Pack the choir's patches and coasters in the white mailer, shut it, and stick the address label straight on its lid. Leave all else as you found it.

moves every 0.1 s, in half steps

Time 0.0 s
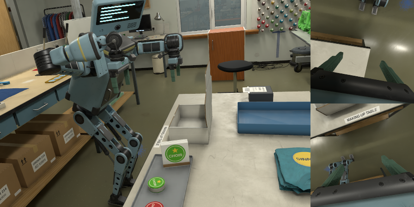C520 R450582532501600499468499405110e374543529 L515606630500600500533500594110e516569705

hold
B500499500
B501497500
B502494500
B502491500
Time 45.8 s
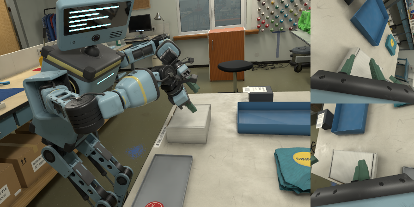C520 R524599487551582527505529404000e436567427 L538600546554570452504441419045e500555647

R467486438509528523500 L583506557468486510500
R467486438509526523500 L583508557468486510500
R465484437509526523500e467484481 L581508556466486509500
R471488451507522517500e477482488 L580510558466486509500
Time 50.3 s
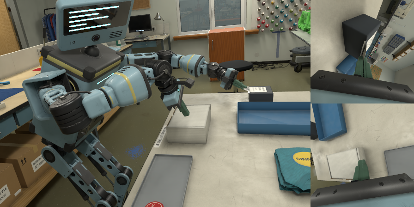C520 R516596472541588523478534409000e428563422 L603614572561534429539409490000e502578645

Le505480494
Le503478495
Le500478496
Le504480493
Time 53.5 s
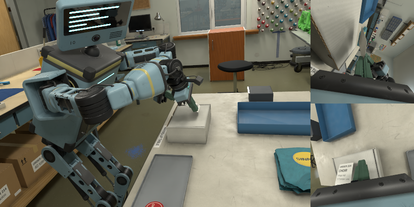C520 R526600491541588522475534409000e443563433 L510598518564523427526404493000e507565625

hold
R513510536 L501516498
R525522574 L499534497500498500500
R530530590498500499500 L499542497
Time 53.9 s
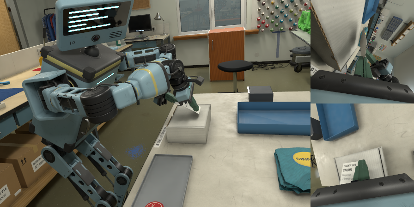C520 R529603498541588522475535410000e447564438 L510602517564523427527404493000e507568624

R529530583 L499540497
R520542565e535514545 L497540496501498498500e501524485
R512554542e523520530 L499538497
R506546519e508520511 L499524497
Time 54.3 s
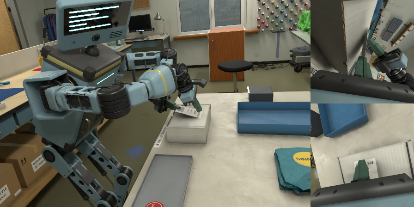C520 R534612512542588521475534409000e455567448 L510611517566523428526404493000e507574622

R502532505e503516504
R500514500e500508500
R500514500e500506500
hold
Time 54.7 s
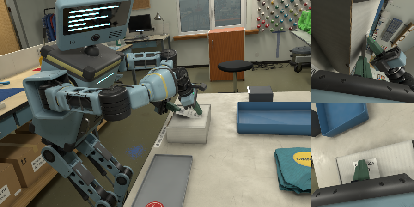C520 R534615513542588522475534409000e456569448 L510612517566523428526404493000e507575621

hold
R500512500 L498496499500502500514
R500510500 L493494501
L466494509
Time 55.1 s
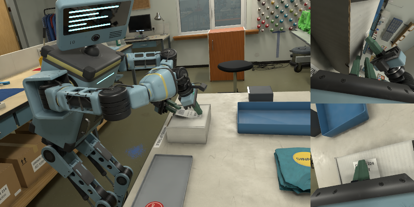C520 R534615513542588522475534409000e456569448 L510611517566523428526404493014e507574622

R502510501 L434500518
L433516519e499524477
L455534513
L485550503
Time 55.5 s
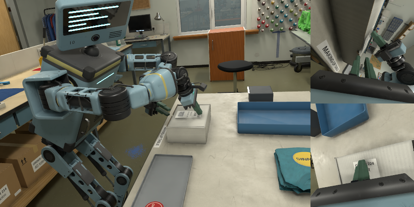C520 R534615513542588522475534409000e456569448 L498615520565523428526404493014e507579618

R497510501 L507556499
R481510506 L513538498
R460510511 L505514498
R448512513 L500502500
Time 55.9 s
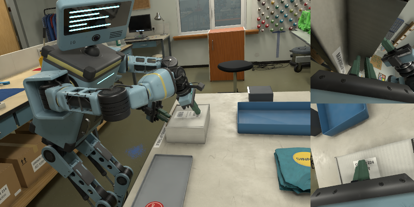C520 R531614514543588521475534409000e455569446 L498622520565523428526404493014e506585618

R442514517
R442514517e488498485
R442514517e488496485
R442514517e490498488
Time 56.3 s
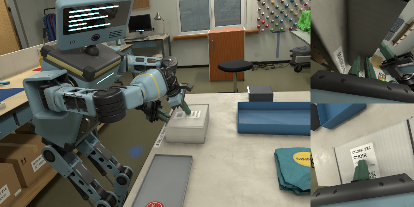C520 R520615517544587521475534409000e452568443 L498622520565523428526404493014e506585618

R450510514
R487494504
R531478492
R568476482
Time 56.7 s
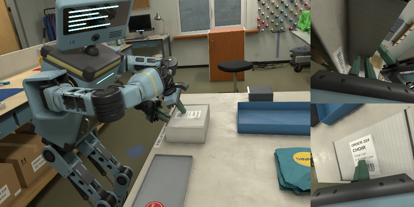C520 R518613518542588521475534409000e452567443 L499623520565523428526404493014e506585618

R580492476
R575504478e520504526
R564510481e518504525
R540516489
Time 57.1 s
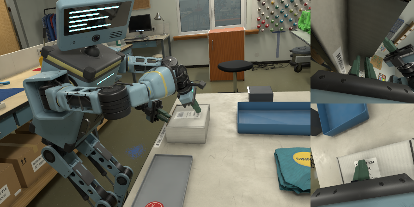C520 R534613513541588522475534409000e456568448 L499623520565523428526404493014e506585618

R515522497
R501518498
hold
hold
hold
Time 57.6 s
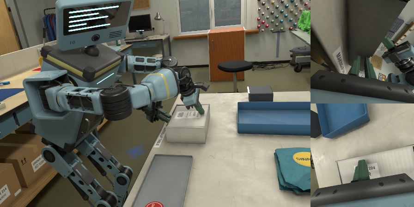C520 R536615513542588522475534409000e456569449 L499622520565523428526404493014e506585618

hold
R497468494499500502540 L491464500500500500536e504476493
R488428485499500502540 L480430499e506456488
R471412465500500500540 L472422506e504454488
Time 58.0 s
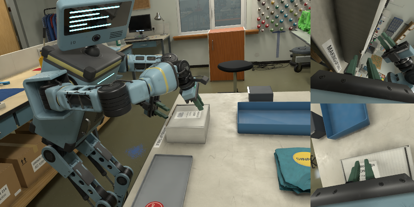C520 R534605510542588522475534409022e456565448 L496613520565523428526404493035e507580617

R454426446500500500536 L469434511
R446438436 L482462509
R445444433
R444446430e439476443 L503500499500498500500
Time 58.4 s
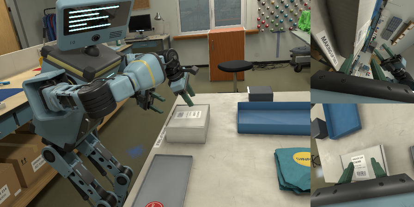C520 R523591497542588522475534409051e445559436 L493606522565523428526404492050e508576617

R446450436e438478450 L501500498
R464468461
R489490487
hold
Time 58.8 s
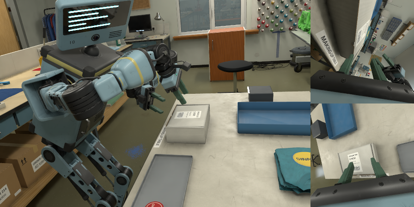C520 R517586489542588522475534409051e437556429 L493606521566523428526404493050e507576616

hold
hold
hold
R500500500 L503472499492500494500
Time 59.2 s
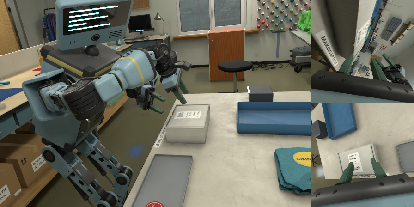C520 R517586490542588522475534409051e437556430 L493606521566523428526404493050e507576616

L504444497484500487500
L502434496480500483500e503482499
L502436496480500483500e503482499
L502436496481500481500e501486498
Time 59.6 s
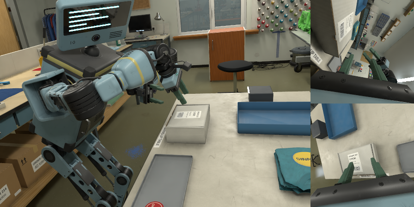C520 R517586490542588522475534409051e437557430 L493592521567504426513401507050e508573616

L504440497482500482500e500486500
L501462498489500490500e502488501
L500486500495500497500
hold
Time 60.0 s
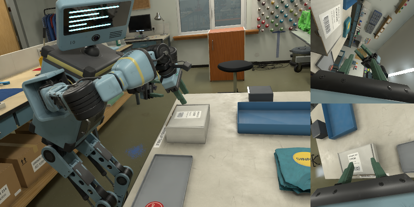C520 R517586490542588522475534409051e437557430 L494585520567494426507401514050e508570616

hold
hold
hold
hold
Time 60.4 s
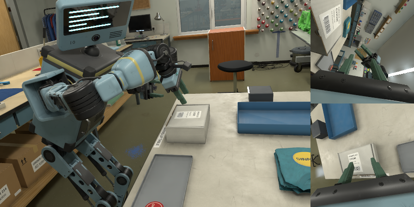C520 R517586490542588522475534409051e437557430 L494585520567494426507401514050e508571616

hold
hold
hold
hold
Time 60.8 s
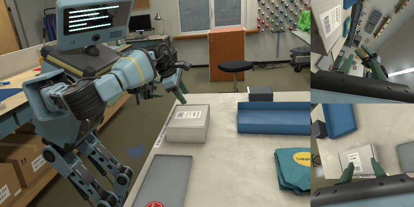C520 R517586490542588522475534409051e437557430 L494585520567494426507401514050e508571616

done
